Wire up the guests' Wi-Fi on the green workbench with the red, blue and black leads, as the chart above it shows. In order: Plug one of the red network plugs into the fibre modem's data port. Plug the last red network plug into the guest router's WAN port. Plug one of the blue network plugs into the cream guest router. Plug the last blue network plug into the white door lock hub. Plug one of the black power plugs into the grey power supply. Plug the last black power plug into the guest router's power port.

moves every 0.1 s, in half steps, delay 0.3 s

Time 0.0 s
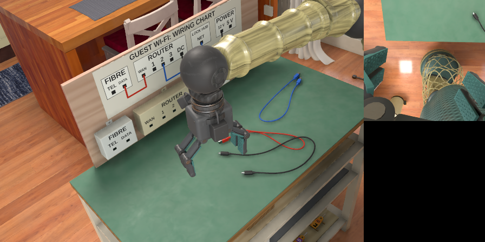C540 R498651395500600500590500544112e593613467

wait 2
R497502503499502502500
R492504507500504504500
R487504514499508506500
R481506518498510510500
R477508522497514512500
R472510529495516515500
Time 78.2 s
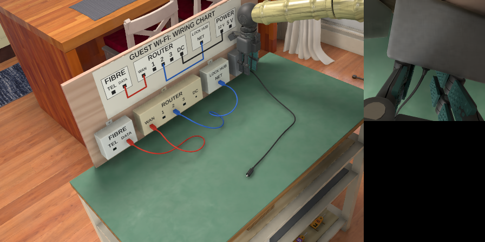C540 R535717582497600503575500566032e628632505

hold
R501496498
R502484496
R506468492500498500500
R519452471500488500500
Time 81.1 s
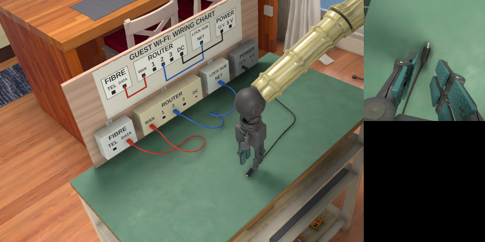C540 R524728463500600501418500557032e625614499

R500500500499500502489
R502504501497500503500
R506508501494500504500
R506510501492500503500
R503510499495500502500
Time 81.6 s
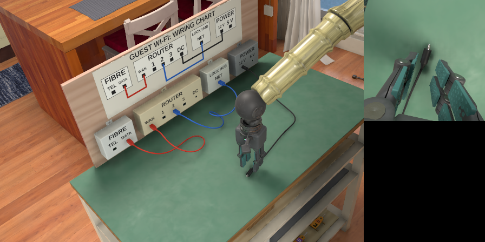C540 R524729463499600500418499557031e625615499

R500510500
R500510500
R500510500e500512504
R500512500
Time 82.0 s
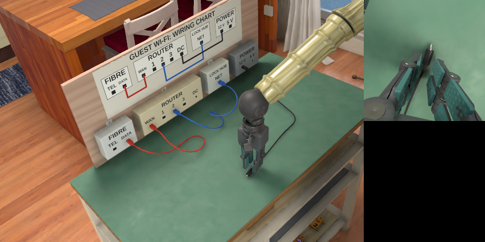C540 R525731463497600496418500557021e628618501

R500512500
R499512497
R499510497
R500500500
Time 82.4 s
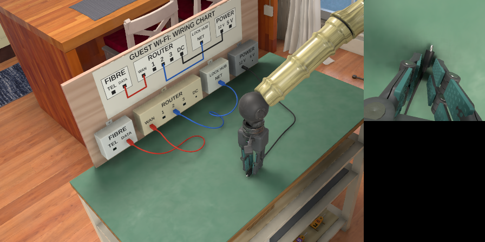C540 R525733463497600496418500557021e628620502

hold
hold
hold
hold
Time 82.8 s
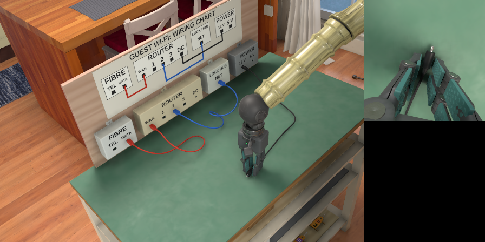C540 R525735463497600496418500557021e627621502

hold
R500500500500500500479
hold
hold
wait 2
